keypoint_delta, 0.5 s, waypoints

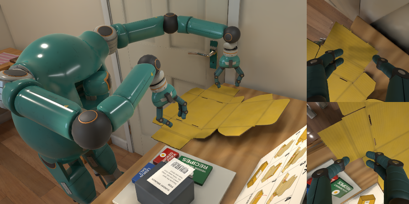R 30 540 782, 32 94 8, 81 -31 50, 37, tips 0 -28 145, 12 26 146, -12 26 147. L 298 583 1100, -1 100 2, 99 1 -13, 66, tips 0 42 146, 12 -41 147, -12 -41 147. Base. Camera 1503, -5 51 86, 100 9 0

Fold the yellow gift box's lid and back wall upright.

R531505431527486574527484484t500500500i500500500m500500500 L500500500505499500496499501t500500500i500500500m500500500 B500500500
